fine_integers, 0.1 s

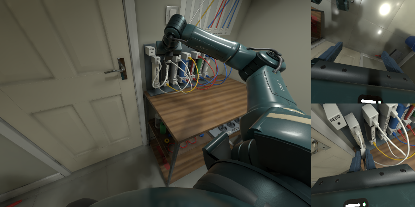R 564 -416 301, 66 -33 -67, -45 -89 -1, 15. L 301 378 210, 0 0 -100, 1 100 0, 110. Base. Head -34 38. Camera 101 -48 458, 65 -44 -61, -56 -83 0
56415,-41578,30092,26456,-6333,11722,1455,30085,37846,20981,108,31397,-77,11000,0,0,0,-5915,6621

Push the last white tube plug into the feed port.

58979,-40472,31967,27244,-4193,12516,0,30089,37847,20971,111,31397,-78,11000,0,5,1,-5908,6618
